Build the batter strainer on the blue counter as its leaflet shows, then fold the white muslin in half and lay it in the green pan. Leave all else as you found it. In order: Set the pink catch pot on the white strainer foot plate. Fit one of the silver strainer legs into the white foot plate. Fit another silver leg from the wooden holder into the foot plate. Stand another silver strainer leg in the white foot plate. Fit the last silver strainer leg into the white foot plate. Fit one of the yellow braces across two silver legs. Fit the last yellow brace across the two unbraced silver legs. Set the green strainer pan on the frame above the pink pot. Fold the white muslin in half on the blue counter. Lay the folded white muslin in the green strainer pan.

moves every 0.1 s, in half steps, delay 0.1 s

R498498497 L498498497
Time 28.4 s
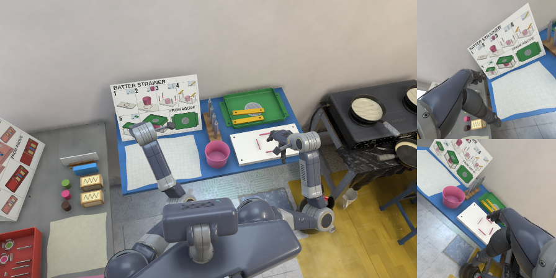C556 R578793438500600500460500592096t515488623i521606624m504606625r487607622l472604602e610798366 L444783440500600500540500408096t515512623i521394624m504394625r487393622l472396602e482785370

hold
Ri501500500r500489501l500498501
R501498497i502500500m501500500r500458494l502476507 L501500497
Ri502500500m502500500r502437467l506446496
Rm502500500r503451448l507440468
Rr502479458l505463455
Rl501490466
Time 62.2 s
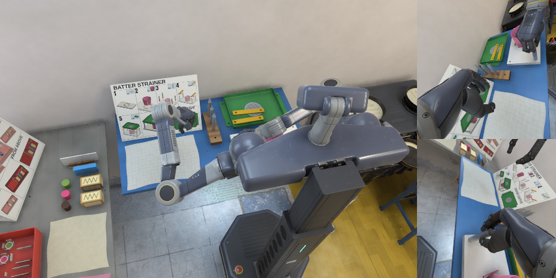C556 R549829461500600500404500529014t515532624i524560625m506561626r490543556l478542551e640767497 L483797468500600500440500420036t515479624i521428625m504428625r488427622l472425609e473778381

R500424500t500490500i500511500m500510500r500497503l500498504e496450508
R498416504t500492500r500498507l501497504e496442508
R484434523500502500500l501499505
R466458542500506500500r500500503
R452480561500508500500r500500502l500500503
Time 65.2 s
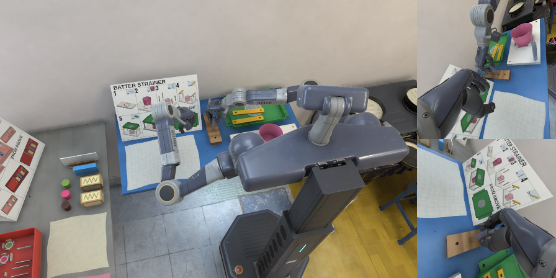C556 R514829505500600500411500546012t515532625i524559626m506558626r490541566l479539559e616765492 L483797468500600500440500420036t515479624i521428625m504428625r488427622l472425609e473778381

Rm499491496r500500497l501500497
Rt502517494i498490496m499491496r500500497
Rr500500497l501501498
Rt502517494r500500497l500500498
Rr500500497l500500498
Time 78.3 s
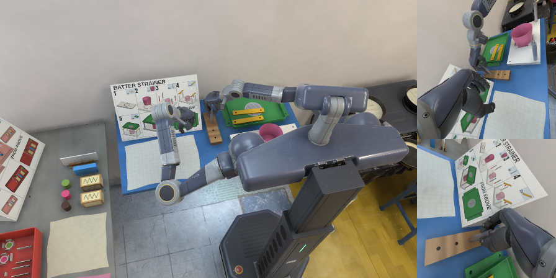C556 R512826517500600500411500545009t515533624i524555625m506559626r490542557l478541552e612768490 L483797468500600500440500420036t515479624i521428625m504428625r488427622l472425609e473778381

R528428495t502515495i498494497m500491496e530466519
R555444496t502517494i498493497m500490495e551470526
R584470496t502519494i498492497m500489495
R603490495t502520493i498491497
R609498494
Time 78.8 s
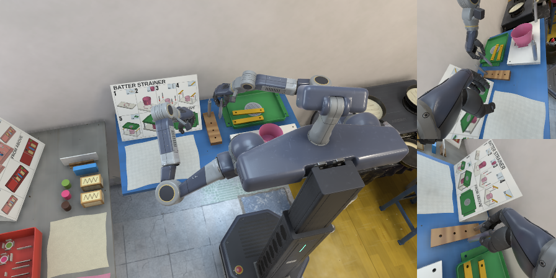C556 R526813516500600501411499545009t516533624i524555625m507559626r490542556l478542551e625762496 L483797468500600500440500420036t515479624i521428625m504428625r488427622l472425609e473779381

R609500494m499488495e604508504
R609500494e604504497
R609500494e603506488
R609500494e602510479
R609500494e602504472
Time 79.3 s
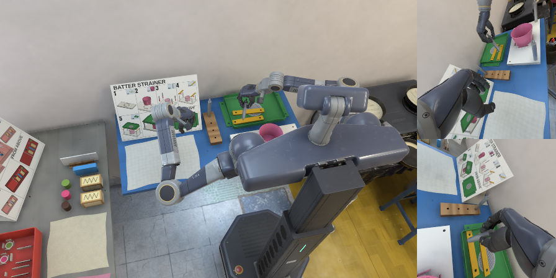C556 R555813515500600501411499545008t516533624i524555625m507559626r490542556l478542551e655764496 L483797468500600500440500420036t515479624i521428625m504428625r488427622l472425609e473779381

R611500493
R610500495
R610500495e592506447
R610500495e589502439
R609498494e582504432
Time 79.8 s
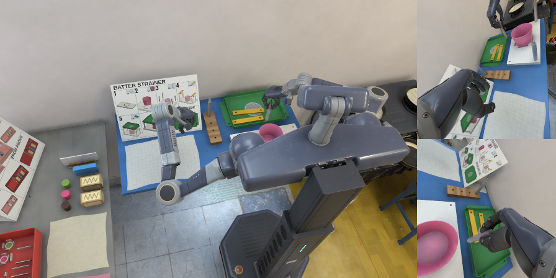C556 R586813514500600501411499545008t516533624i524555625m507559626r490542556l478542551e683766485 L483797468500600500440500420036t515479624i521428625m504428625r488427622l472425609e473779381

R608498495e576504427
R608500495e568504422
R602506494e558506422
R590516494e544510429
R564528498e526516449
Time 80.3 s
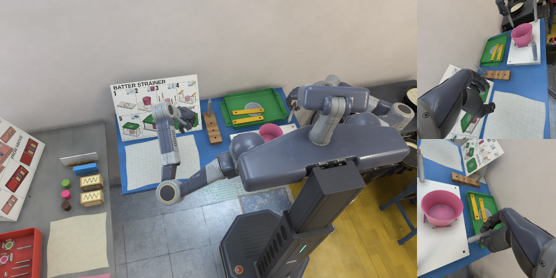C556 R614814513500600501411499545008t516533624i524555625m507559626r490542556l478542551e703768463 L483797468500600500440500420036t515479624i521428625m504428625r488427622l472425609e473778381

R533540499e508520473
R511534498
R502514499
hold
R501498497t503520493m498487494
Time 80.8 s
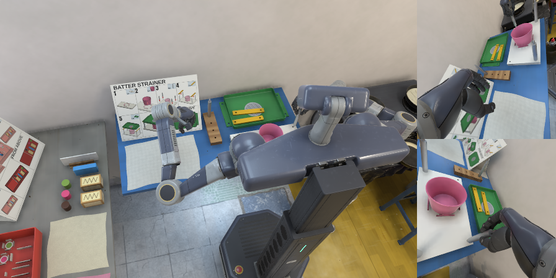C556 R621821513500600500411500545008t516533624i524555625m507559626r490542556l478542551e706772455 L483797468500600500440500420036t515479624i521428625m504428625r488427622l472425609e473778381

hold
hold
hold
R500498500
hold
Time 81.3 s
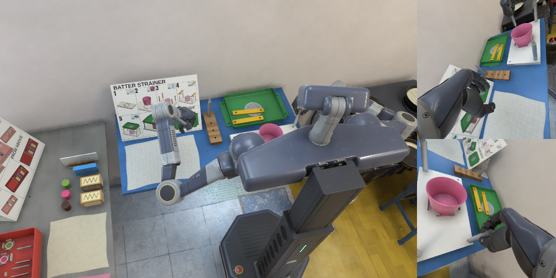C556 R621821513500600500411500545008t517533624i524555625m505558626r490542556l478542551e706772455 L483797468500600500440500420036t515479624i521428625m504428625r488427622l472425609e473778381

R499500498
hold
R501498497
hold
R500500500t500519493
R497504502
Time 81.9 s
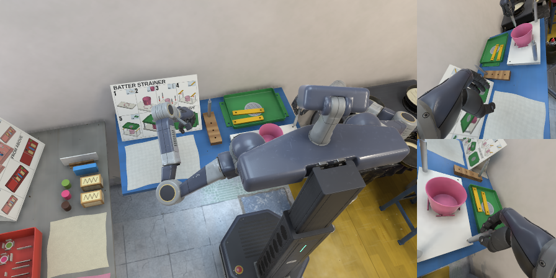C556 R621821513500600500411500545007t517534624i524554625m505558626r490542556l478542551e706772456 L483797468500600500440500420036t515479624i521428625m504428625r488427622l472425609e473778381

R496508501
R499510498
R502508499
R503508498
R501510497t499519493
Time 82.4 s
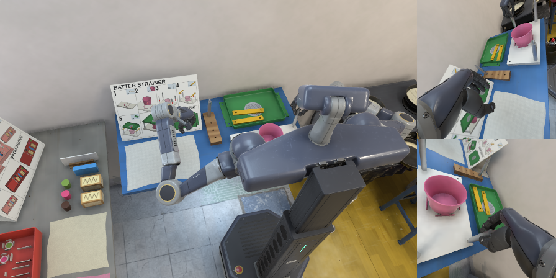C556 R620824513500600500411500545007t517534624i524554625m505558626r490542556l478542551e706773456 L483797468500600500440500420036t515479624i521428625m504428625r488427622l472425609e473778381

R502510499
R502508499
R501508497
R501508497
R501508497
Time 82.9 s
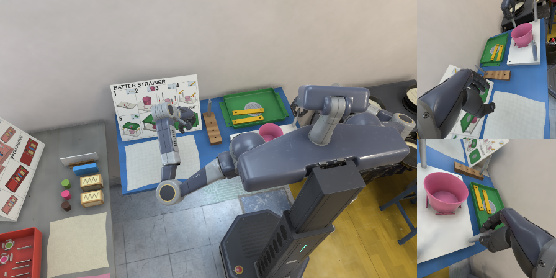C556 R620827513500600500411500545007t517534624i524554625m505558626r490542556l478542551e705775455 L483797468500600500440500420036t515479624i521428625m504428625r488427622l472425609e473778381

R501510497
R502510499t498519493
R502508499
R502508499
hold
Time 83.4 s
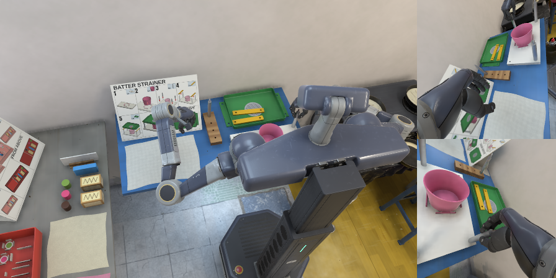C556 R620829513500600500411500545007t516534624i524554625m505558626r490542556l478542551e705776455 L483797468500600500440500420036t515479624i521428625m504428625r488427622l472425609e473778381

R502498499
hold
hold
hold
hold
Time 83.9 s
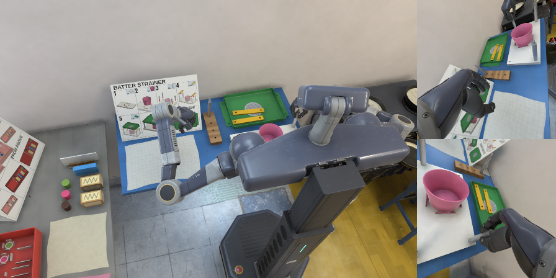C556 R620829513500600500411500545007t516534624i524554625m505559626r490542556l478542551e705776455 L483797468500600500440500420036t515479624i521428625m504428625r488427622l472425609e473778381

hold
Rt499511496i499496498m500492496
R501498497t500502500i500499500m500499500
R501496497t500499500i500501500m500501500
R502490499t500498500i500503500m500502500
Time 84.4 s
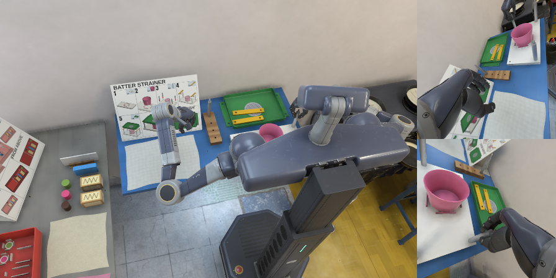C556 R620829513500600500411500545009t516532625i524554625m505559626r490542556l478542551e705776455 L483797468500600500440500420036t515479624i521428625m504428625r488427622l472425609e473778381

R502468499t500497500i500504500m500503500
R499442498t500495499i500509500m500506499r500499501l500499501
R494420499t500489500i500515500m500512499r501497503l500499504
R487414499t499491500i500513500m501509499r500498506l500499503e502454525
R458436502t499495500l501498504e483456550
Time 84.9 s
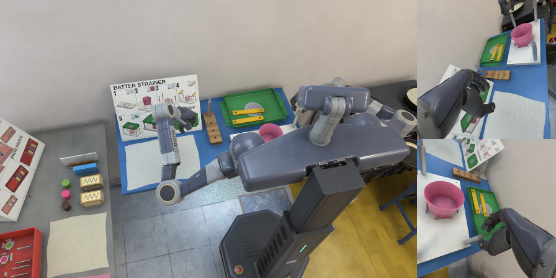C556 R619815513500600500411500545030t516524624i524567625m505570625r490540558l478540554e706771457 L483797468500600500440500420036t515479624i521428625m504428625r488427622l472425609e473778381

R426466509r500500503l501498503e463472571
R405488513r500500502l501499503e446486580
R396498515r500500502e432490582
R395500513r500500502l501500502e426490577
R394500511501502502500r500500502e417494570
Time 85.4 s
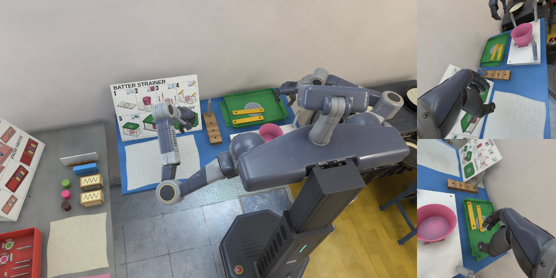C556 R596808517500600500411501545036t515521624i524572625m506572625r490540564l479539558e694763476 L483797468500600500440500420036t515479624i521428625m504428625r488427622l472425609e473778381

R394500511r500500502e410496563
R397500512e409496554
R396500515e406494547
R395500513e399496540
R395500513e396492532
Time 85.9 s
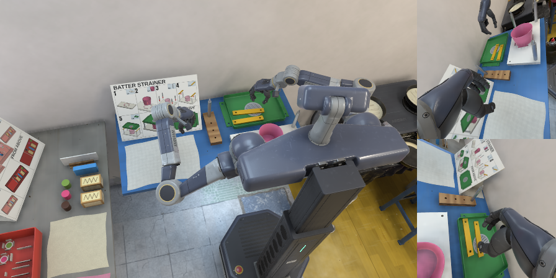C556 R566809521500600500411500546036t515521624i524572625m506572625r490540566l479539559e669761492 L483797468500600500440500420036t515479624i521428625m504428625r488427622l472425609e473779381

R397500512
R398500513
R398500513
R396500515e390490497
R396500515
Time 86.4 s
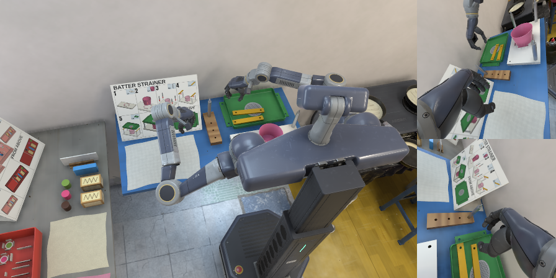C556 R536809524500600499411500546036t515521624i524572625m506572625r490540566l479539559e640760498 L483797468500600500440500420036t515479624i521428625m504428625r488427622l472425609e473778381

R398502513
R404506515
R426512512
R450514508
R477510506
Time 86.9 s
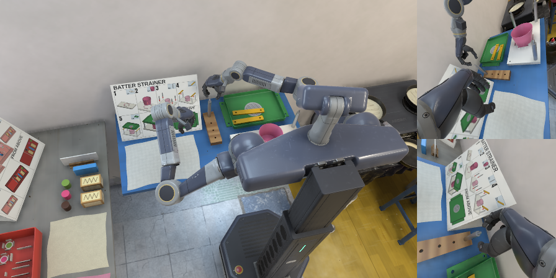C556 R511811528500600499411501546036t515521624i524572625m506572625r490540566l479539559e610759491 L483797468500600500440500420036t515479624i521428625m504428625r488427622l472425609e473778381

hold
R506500501
hold
hold
hold
